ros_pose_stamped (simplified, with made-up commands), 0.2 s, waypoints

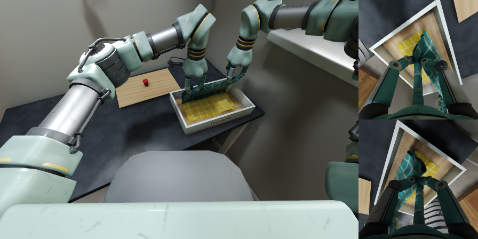R 599 -247 897, 0 0 -100, -94 -33 0, 1, tips 0 -9 148, 5 6 146, -5 8 149. L 533 -63 898, 0 0 -100, 94 34 0, 0, tips 0 7 147, 8 -6 148, -5 -4 147. Base. Camera 100 -2 1280, 58 -1 -81, -1 -100 0
right_pose: {position: {x: 0.5988, y: -0.2473, z: 0.8973}, orientation: {x: -0.817, y: 0.577, z: -0.001, w: 0.002}}
right_gripper: {position: 0.0012}
right_thumb: {thumb_x: 0.0000, thumb_y: -0.0086, thumb_z: 0.1483}
right_index: {index_x: 0.0050, index_y: 0.0061, index_z: 0.1464}
right_middle: {middle_x: -0.0055, middle_y: 0.0076, middle_z: 0.1488}
left_pose: {position: {x: 0.5327, y: -0.0633, z: 0.8980}, orientation: {x: 0.577, y: 0.817, z: 0.000, w: 0.002}}
left_gripper: {position: 0.0000}
left_thumb: {thumb_x: 0.0000, thumb_y: 0.0066, thumb_z: 0.1471}
left_index: {index_x: 0.0080, index_y: -0.0064, index_z: 0.1484}
left_middle: {middle_x: -0.0046, middle_y: -0.0038, middle_z: 0.1473}
base: {forward: 0.0000, left: 0.0000, turn_left: 0.000}

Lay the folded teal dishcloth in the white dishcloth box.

right_pose: {position: {x: 0.5696, y: -0.2576, z: 0.8971}, orientation: {x: -0.817, y: 0.577, z: -0.003, w: 0.001}}
right_gripper: {position: 0.0028}
right_thumb: {thumb_x: 0.0000, thumb_y: 0.0070, thumb_z: 0.1404}
right_index: {index_x: -0.0079, index_y: -0.0044, index_z: 0.1373}
right_middle: {middle_x: 0.0112, middle_y: -0.0062, middle_z: 0.1363}
left_pose: {position: {x: 0.5032, y: -0.0728, z: 0.8976}, orientation: {x: 0.577, y: 0.817, z: 0.000, w: 0.001}}
left_gripper: {position: 0.0029}
left_thumb: {thumb_x: 0.0000, thumb_y: -0.0063, thumb_z: 0.1401}
left_index: {index_x: -0.0086, index_y: 0.0047, index_z: 0.1372}
left_middle: {middle_x: 0.0106, middle_y: 0.0059, middle_z: 0.1370}
base: {forward: 0.0000, left: 0.0005, turn_left: 0.000}
